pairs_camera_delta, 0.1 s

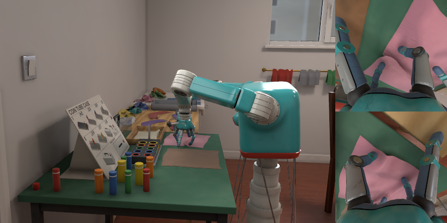R 93 126 1849, -1 98 19, 94 7 -33, 77, tips 0 -45 123, 90 0 114, 0 45 123, -96 0 108. L 85 161 1662, -1 98 19, -94 -7 33, 44, tips 0 28 123, 96 0 109, 0 -29 123, -96 0 109. Base. Camera 481, 1 -98 -19

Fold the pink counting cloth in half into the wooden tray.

R: position x=+0 y=+0 z=+0 rotation rx=+0.0 ry=+0.0 rz=-0.1 grip=-1 thumb thumb_x=+0 thumb_y=+1 thumb_z=-1 index index_x=+4 index_y=+0 index_z=-3 middle middle_x=+0 middle_y=+0 middle_z=+0 ring ring_x=+0 ring_y=+0 ring_z=+0 | L: position x=+0 y=+2 z=+0 rotation rx=+0.0 ry=+0.0 rz=-0.1 grip=-10 thumb thumb_x=+0 thumb_y=-6 thumb_z=+0 index index_x=+0 index_y=+0 index_z=+0 middle middle_x=+0 middle_y=+5 middle_z=+0 ring ring_x=+0 ring_y=+0 ring_z=+0 | base forward=+0 left=+0 turn_left=+0.0
